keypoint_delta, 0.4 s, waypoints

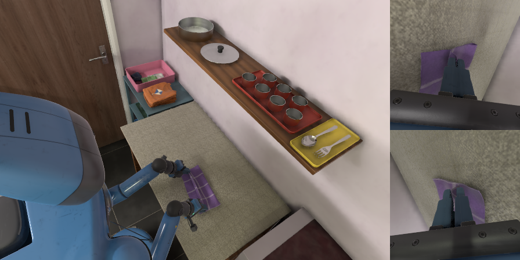R 127 1111 458, 64 70 32, -62 72 -31, 8. L 37 1112 673, 64 70 32, 63 -72 31, 2. Base. Camera 1147, 5 75 66, 100 -7 0

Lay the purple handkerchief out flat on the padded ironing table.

R488512493503496502510491505 L486512494514481507497504499 B500500500
